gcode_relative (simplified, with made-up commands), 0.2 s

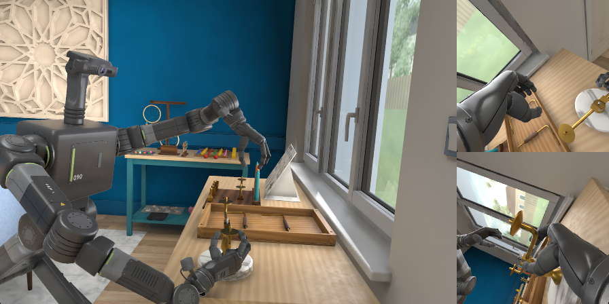R 621 2 127, -31 86 42, 95 31 5, 50, tips 15 14 125, 24 79 125, 6 79 125, -10 40 66, -21 39 59. L 619 190 307, 0 0 -100, -99 -17 0, 37, tips 15 -21 124, 21 -73 125, 4 -73 125, -13 -72 121, -28 -74 109. Base. Camera 939 -850 499, -36 92 -14, 93 37 5

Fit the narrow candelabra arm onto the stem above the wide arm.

T1 G91 G1 X2.9 Y-5.1 Z-0.6 A0.0 B0.0 C-0.6 S50.0
T2 G91 G1 X-2.6 Y11.1 Z-3.3 A0.0 B0.0 C0.0 S37.1
